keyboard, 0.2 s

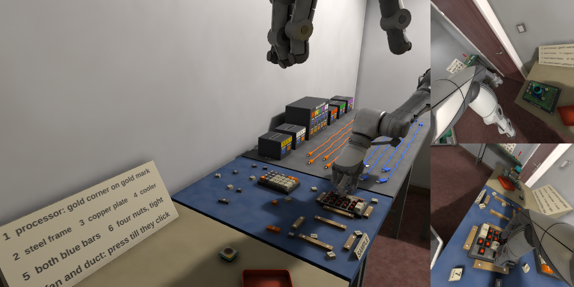R 386 498 817, 0 100 0, -80 0 -60, 10, tips 17 32 122, 18 70 124, 7 47 78, -11 43 70. L 115 21 292, 0 100 0, 95 0 32, 104, tips 9 10 133, 25 -112 135, 6 -113 135, -11 -113 131. Base. Camera 542, -2 36 93, 100 4 0

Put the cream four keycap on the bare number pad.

R> a27 r5 w10 e1 x1
